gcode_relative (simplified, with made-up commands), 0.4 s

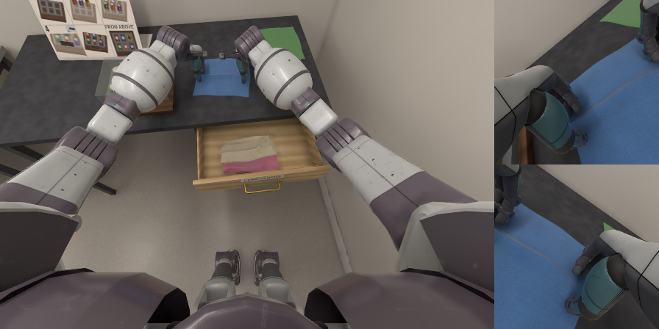R 839 18 861, 1 0 -100, 100 7 1, 45, tips 21 26 153, 30 91 155, 6 91 154. L 844 217 861, 0 -1 -100, -100 4 -1, 35, tips 21 -30 153, 30 -86 155, 6 -85 154. Base. Head 0 66. Camera 91 0 1522, 41 0 -91, 0 -100 0

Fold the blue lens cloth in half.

T1 G91 G1 X0.8 Y0.0 Z-1.0 A0.0 B-0.3 C0.0 S27.4
T1 M100 (thumb) 1.2 13.6 -2.7
T1 M100 (index) 0.0 -8.1 -1.5
T1 M100 (middle) 0.0 -4.5 -1.1
T2 G91 G1 X-0.3 Y-0.1 Z-0.1 A0.0 B-0.6 C0.0 S35.4
